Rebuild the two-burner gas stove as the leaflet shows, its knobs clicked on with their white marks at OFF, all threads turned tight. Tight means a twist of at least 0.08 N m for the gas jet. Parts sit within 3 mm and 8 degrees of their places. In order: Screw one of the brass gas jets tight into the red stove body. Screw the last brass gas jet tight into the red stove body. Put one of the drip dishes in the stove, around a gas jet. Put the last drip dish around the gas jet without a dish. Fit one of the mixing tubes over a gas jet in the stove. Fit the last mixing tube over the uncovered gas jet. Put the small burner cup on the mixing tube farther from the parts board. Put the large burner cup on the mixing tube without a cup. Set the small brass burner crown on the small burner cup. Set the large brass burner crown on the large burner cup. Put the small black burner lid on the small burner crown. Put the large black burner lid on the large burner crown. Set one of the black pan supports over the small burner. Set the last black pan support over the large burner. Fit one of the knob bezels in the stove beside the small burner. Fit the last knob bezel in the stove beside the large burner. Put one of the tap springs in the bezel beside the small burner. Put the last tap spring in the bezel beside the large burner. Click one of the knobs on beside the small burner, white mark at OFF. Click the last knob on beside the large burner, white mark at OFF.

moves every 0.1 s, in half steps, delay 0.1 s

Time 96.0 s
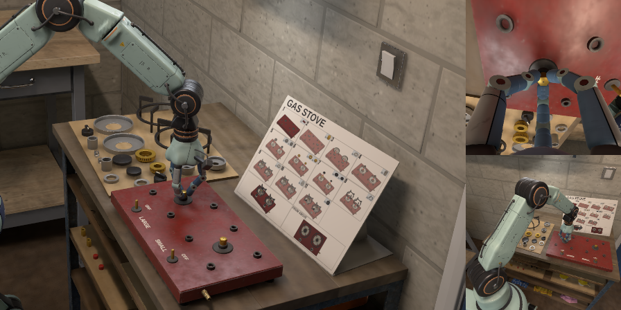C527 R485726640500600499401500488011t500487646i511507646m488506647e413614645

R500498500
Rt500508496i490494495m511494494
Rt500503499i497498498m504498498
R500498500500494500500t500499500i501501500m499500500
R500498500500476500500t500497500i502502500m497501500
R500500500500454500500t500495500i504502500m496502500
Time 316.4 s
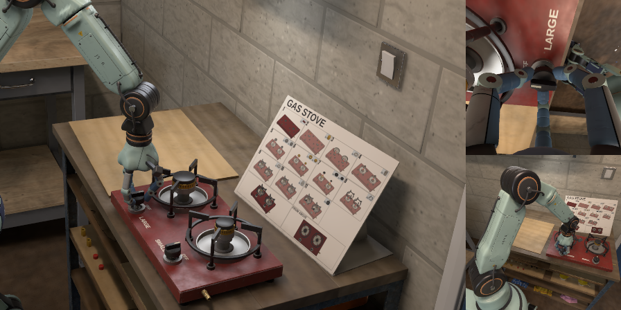C527 R458723625498600501400498491029t500478646i520511646m481511646e398601640

R501508502
R498508501
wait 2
R500500500
R500490500
R500486500
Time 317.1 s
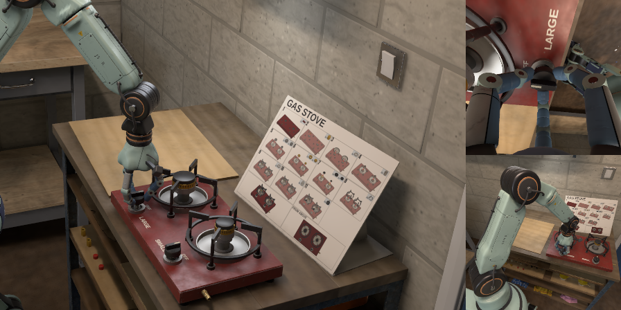C527 R458722625498600501400498491029t500478646i519512646m481511646e397600640

R498484501i478485487m523488488
R500490500
hold
hold
hold
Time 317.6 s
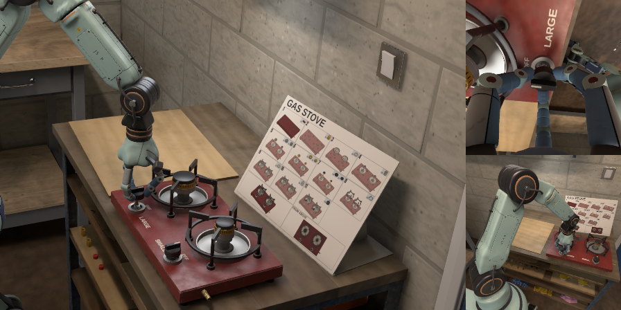C527 R458720625498600501400498491029t500478646i520512646m481511646e396600640

R498510501498494501500
R500520503497490503500
R500522503
R500516500
R500510500
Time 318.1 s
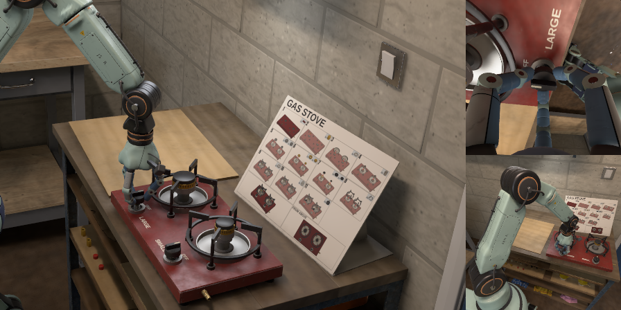C527 R458723626496600500401496487029t500478646i520512646m481511646e398601640

hold
hold
hold
R500506500
R500514500
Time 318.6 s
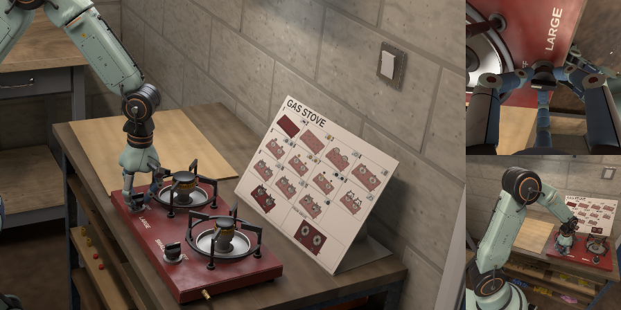C527 R458725626496600500401496487029t500478646i519512646m481511646e399602640

R500516500
R499520498
R499522498500500503500i477486487m524486486
hold
R499520498
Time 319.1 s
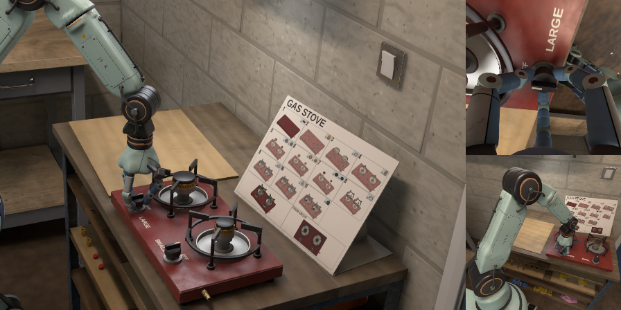C527 R458725626496600500401496487028t500479645i519512645m480512646e400602640

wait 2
R499510498
R499500498
R500496497
R502494499
R502494499
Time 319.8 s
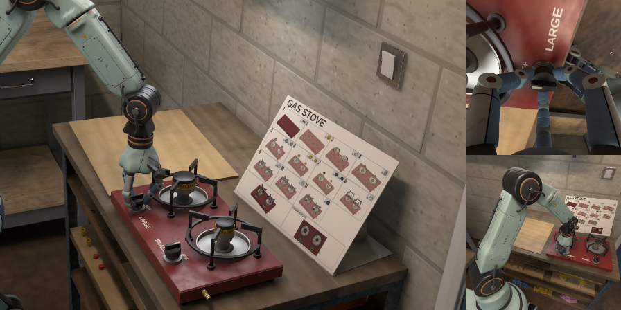C527 R458725626496600500401496487029t500478646i519512646m480511646e399602640

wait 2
R500498497t500509496i488492494m513493494
R500500497t500499500i499500500m501500500
Rt500498500i502501500m498501500
Rt500496500i504502500m497502500
R500500500t500493500i506503500m494504500
Ri506503500
hold
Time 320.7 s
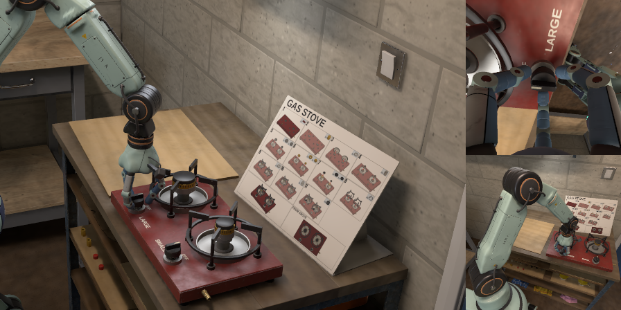C527 R458725626496600500401496487044t500470646i525515646m474515647e399602640

R500498500t500494501i506503501m495503500
R500484500t500480501i515508501m486508500
R499466498t500473500i516509500m485509500
R495442497t500473499
R490420495t500476498
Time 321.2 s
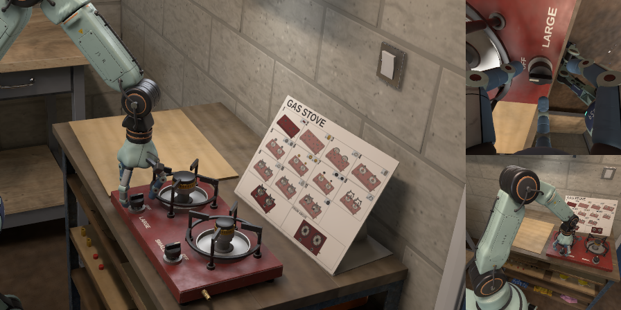C527 R456717625496600500401496487079t500453646i541524647m459524647e395599641

R480414489t500482499
R466416482t500498500i501500500
R451424477t500509502
R440434470t500511502
R438450469t500508501
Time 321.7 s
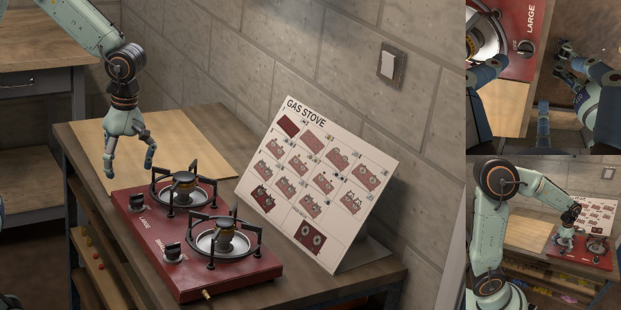C527 R446696620496600500401496487087t500445647i544525647m457525647e376590643

R444464472
R458478479
R470488487
R485494492
hold
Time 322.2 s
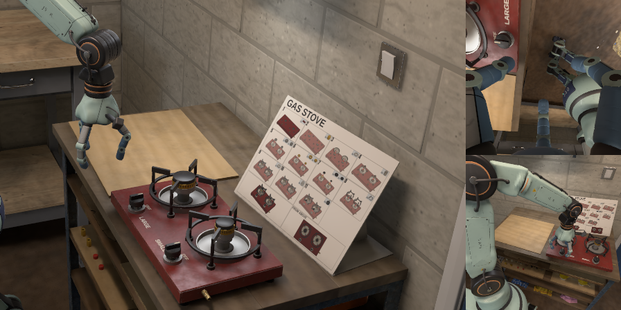C527 R435690615496600500401496487085t500449647i544525647m457525647e367587645

hold
hold
hold
hold
hold
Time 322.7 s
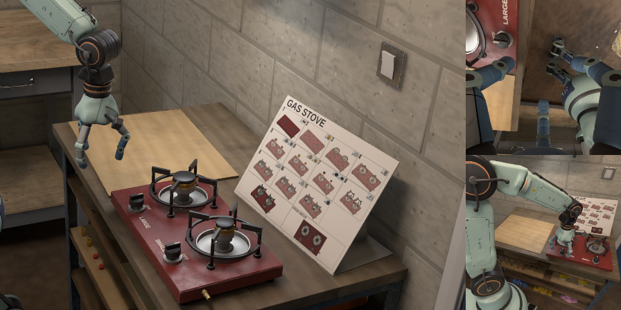C527 R435690615496600500401496487085t500449647i544525647m457525647e367587645

hold
hold
hold
hold
hold
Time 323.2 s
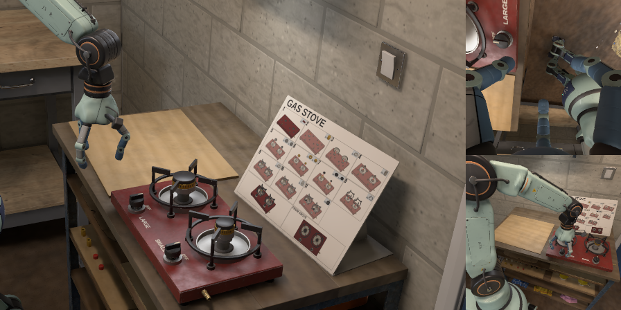C527 R435690615496600500401495487085t500449647i544525647m457525647e367587645

done
